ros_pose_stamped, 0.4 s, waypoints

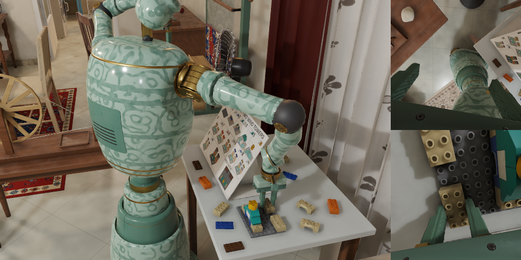R 220 -453 27, -1 -1 -100, -81 59 1, 30. L 350 224 486, 1 1 -100, 1 -100 -1, 110. Base. Camera -748 -947 932, 66 58 -49, 65 -76 -1
right_pose: {position: {x: 0.2197, y: -0.4533, z: 0.0273}, orientation: {x: 0.452, y: -0.892, z: 0.001, w: 0.008}}
right_gripper: {position: 0.0305}
left_pose: {position: {x: 0.3504, y: 0.2239, z: 0.4863}, orientation: {x: -1.000, y: -0.003, z: -0.003, w: 0.006}}
left_gripper: {position: 0.1100}
base: {forward: 0.0000, left: 0.0000, turn_left: 0.000}

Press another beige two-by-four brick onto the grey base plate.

right_pose: {position: {x: 0.2207, y: -0.4542, z: 0.0285}, orientation: {x: 0.452, y: -0.892, z: -0.001, w: 0.009}}
right_gripper: {position: 0.0425}
left_pose: {position: {x: 0.3515, y: 0.2223, z: 0.4866}, orientation: {x: -1.000, y: -0.003, z: -0.003, w: 0.007}}
base: {forward: -0.0001, left: 0.0000, turn_left: 0.000}
